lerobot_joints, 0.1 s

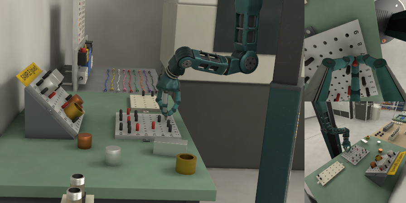R joints -44 -11 111 -36 -83 -116, 315 137 47, 0 0 -100, -93 37 0, 6, tips 0 -12 151, 9 5 151, -10 6 151. Torso joints 811. Base. Camera -238 1686 499, 36 -90 -24, -92 -38 6
{"j1.pos": -44.1, "j2.pos": -10.6, "j3.pos": 111.4, "j4.pos": -36.2, "j5.pos": -83.2, "j6.pos": -115.9, "grip.pos": 4, "thumb_x.pos": 0.0, "thumb_y.pos": -11.6, "thumb_z.pos": 151.2, "index_x.pos": 9.3, "index_y.pos": 5.4, "index_z.pos": 151.3, "middle_x.pos": -9.6, "middle_y.pos": 5.6, "middle_z.pos": 151.0, "t1.pos": 811.4, "forward.pos": 0.0, "left.pos": 0.0, "turn_left.pos": 0.0}

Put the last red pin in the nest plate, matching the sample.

{"j1.pos": -44.0, "j2.pos": -10.7, "j3.pos": 110.6, "j4.pos": -36.3, "j5.pos": -82.4, "j6.pos": -115.3, "grip.pos": 2, "thumb_x.pos": 0.0, "thumb_y.pos": 4.7, "thumb_z.pos": 141.9, "index_x.pos": -11.7, "index_y.pos": -8.6, "index_z.pos": 135.3, "middle_x.pos": 9.4, "middle_y.pos": -5.5, "middle_z.pos": 139.0, "t1.pos": 811.4, "forward.pos": 0.2, "left.pos": 0.0, "turn_left.pos": 0.0}
